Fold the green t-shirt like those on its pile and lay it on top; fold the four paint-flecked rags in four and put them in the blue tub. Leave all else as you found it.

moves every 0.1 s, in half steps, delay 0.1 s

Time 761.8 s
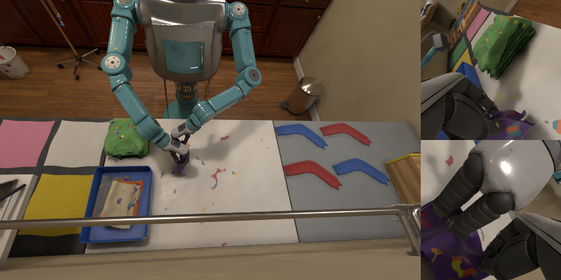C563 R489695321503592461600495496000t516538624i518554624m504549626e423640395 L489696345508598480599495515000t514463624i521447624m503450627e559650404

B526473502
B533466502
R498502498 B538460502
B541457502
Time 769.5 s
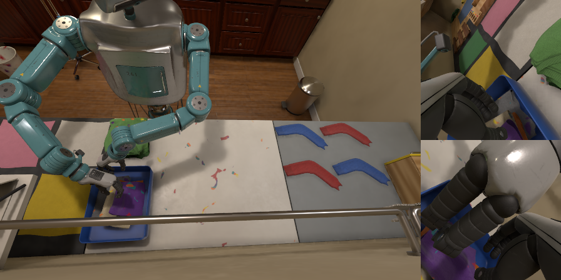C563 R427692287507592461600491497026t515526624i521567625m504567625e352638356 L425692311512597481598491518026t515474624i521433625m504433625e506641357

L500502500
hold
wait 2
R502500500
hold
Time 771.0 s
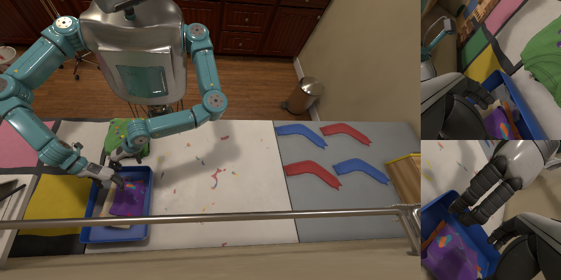C563 R424688293505593463599492493070t515505624i521590626m504589626e346635358 L439688317512598485597492525071t515496624i521410626m504410625e522640359

R489488528506506502500t500488498i500510498e480478509 L577488523506488502500t500511499
R489488528506506502500t500493498 L577488521504486504500
R489488526506508502500 L579488519504484504500
R489490526506508502500 L581490519504484504500m500499500
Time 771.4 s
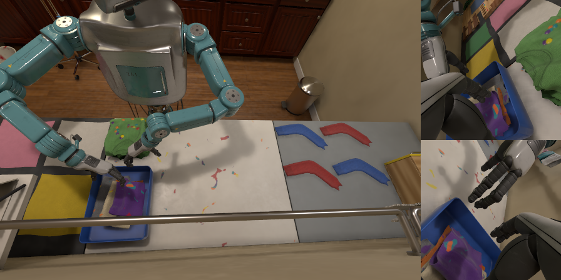C563 R421685300502594466599494488096t515488623i521605625m504606626e341631361 L457685322510599490593494535096t515512623i521396625m504394625e541639368

R489490524506508502500 L579490517504486504500e567488546
R489490524506508502500 L578492515504486504500
R489492522506506502500 L578494515502484504500
R491494522506506504500 L574496512502484506500
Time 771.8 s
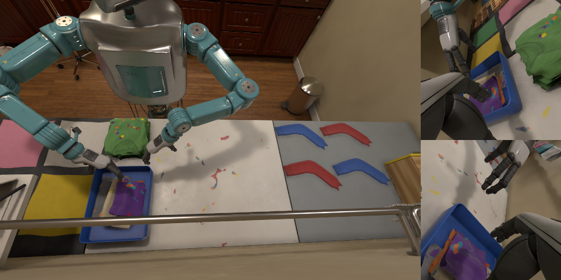C563 R419683305498595470598496482096t515488623i521604625m504606626e338628363 L474683326508599493589496545096t515512623i521396625m504394625e555637378

R493494520506508504500 L570496510502484506500
R493494518506508504500 L566496508502486504500
R493496516504506502500 L558496508500488502500
L534498505500492502500
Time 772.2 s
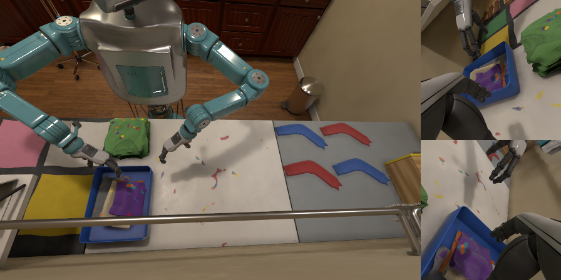C563 R417682309494596474597500477096t515488623i521604625m504606626e336627364 L488682328505600494584499554096t515512623i521396625m504394625e563636389

L512500502
R498500500
hold
hold
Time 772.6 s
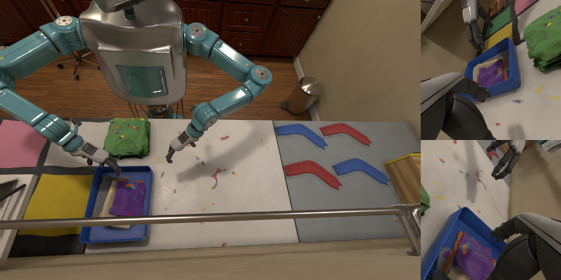C563 R417682310494597474597500476096t515488623i521604625m504606626e336626364 L491682329504600494583500556096t515512623i521396625m504394625e564636390

hold
hold
hold
hold
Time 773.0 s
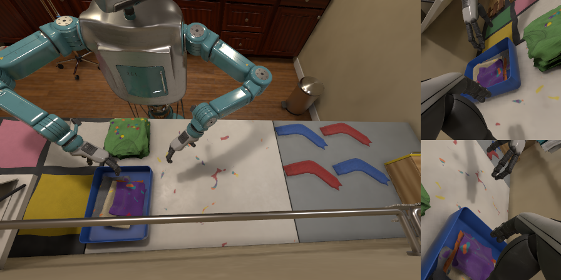C563 R417682310494596474597500476096t515488623i521604625m504606626e336626364 L491682329504600494583500556096t515512623i521396625m504394625e564636390

hold
hold
hold
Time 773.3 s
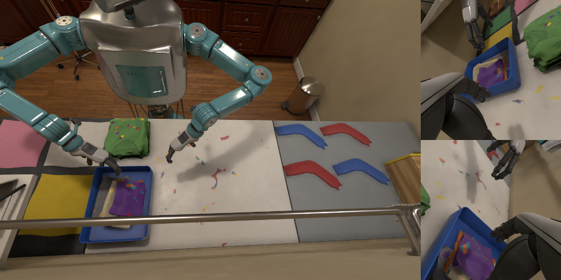C563 R417682310494596474597500476096t515488623i521604625m504606626e336626364 L491682329504600494583500556096t515512623i521396625m504394625e564636390

hold
hold
hold
hold
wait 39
done
